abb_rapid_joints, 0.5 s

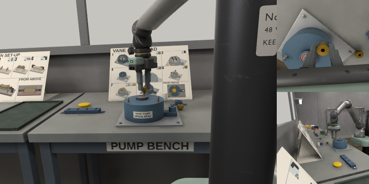R joints -10 37 26 82 -17 65 -4, 558 270 110, 0 0 -100, 68 -73 0, 26. Torso joints 477. Camera -237 225 272, 97 9 -22, 8 -100 -4
MoveAbsJ [-10.3,36.6,26.5,82.3,-17.0,65.2,-3.7], vmax, fine, tool0;
g_MoveTo 26.3;
Set_torso [476.7];

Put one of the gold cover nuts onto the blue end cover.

MoveAbsJ [-10.4,37.3,26.2,82.8,-17.3,64.0,-3.5], vmax, fine, tool0;
g_MoveTo 16.3;
